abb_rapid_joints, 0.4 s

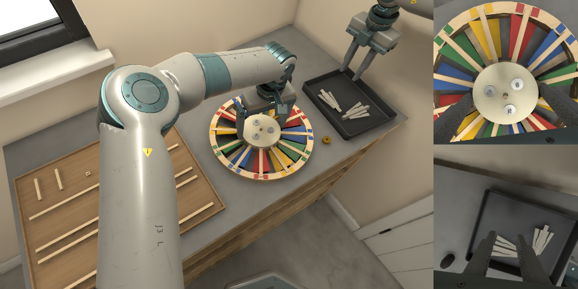R joints 104 45 -112 68 -76 83 -88, 718 -442 961, 0 0 -100, -95 -31 0, 40. L joints 104 -4 -116 73 112 -69 72, 632 -107 905, 0 0 -100, -3 100 0, 128. Torso joints 674. Base. Camera 248 128 1549, 50 -12 -86, -28 -96 -3
T_ROB_R: MoveAbsJ [104.0,45.4,-111.7,67.6,-76.4,82.9,-88.2], vmax, fine, tool0;
T_ROB_R: g_MoveTo 40.0;
T_ROB_L: MoveAbsJ [103.6,-3.6,-116.2,73.4,111.8,-68.9,71.5], vmax, fine, tool0;
T_ROB_L: g_MoveTo 128.0;
Set_torso [673.9];
Set_base [0.0,0.0,0.0];

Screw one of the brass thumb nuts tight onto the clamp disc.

T_ROB_R: MoveAbsJ [103.4,44.2,-111.1,68.1,-76.6,82.7,-92.4], vmax, fine, tool0;
T_ROB_L: MoveAbsJ [104.6,-3.4,-115.4,73.3,112.4,-70.1,71.2], vmax, fine, tool0;
